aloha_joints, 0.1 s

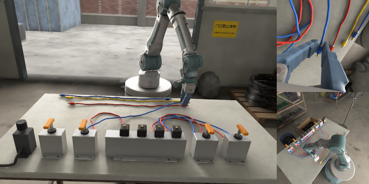R joints -22 19 118 6 55 -74, 392 171 867, -24 0 -97, -97 -3 24, 13. Torso joints 62. Base. Camera 1417 -107 1369, -91 2 -40, 1 100 4
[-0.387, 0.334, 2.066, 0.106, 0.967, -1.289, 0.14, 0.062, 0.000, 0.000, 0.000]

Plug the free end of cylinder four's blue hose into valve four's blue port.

[-0.293, 0.334, 2.042, 0.111, 0.961, -1.210, 0.08, 0.062, 0.000, 0.000, 0.000]
